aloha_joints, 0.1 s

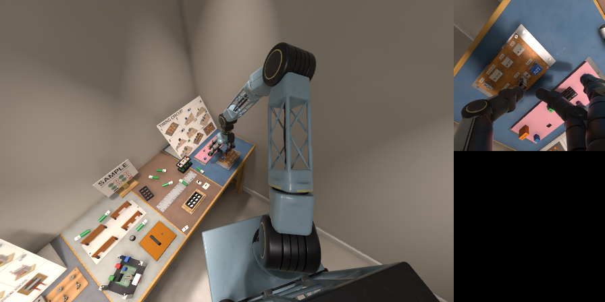R joints 20 49 25 106 -29 30 -60, 712 16 76, 3 8 -100, 14 99 9, 19, tips 0 -21 175, 30 95 177, 0 21 177, -30 98 175. Torso joints 599. Base. Camera 14 182 924, 62 -16 -77, -26 -97 0
[0.345, 0.851, 0.440, 1.846, -0.500, 0.527, -1.042, 0.12, 0.000, -0.021, 0.175, 0.030, 0.095, 0.177, 0.000, 0.021, 0.177, -0.030, 0.098, 0.175, 0.599, 0.000, 0.000, 0.000]

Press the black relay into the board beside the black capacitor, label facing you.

[0.212, 0.844, 0.360, 1.798, -0.393, 0.535, -0.767, 0.15, 0.000, -0.024, 0.175, 0.030, 0.112, 0.168, 0.000, 0.022, 0.178, -0.030, 0.114, 0.165, 0.599, 0.000, 0.000, 0.000]
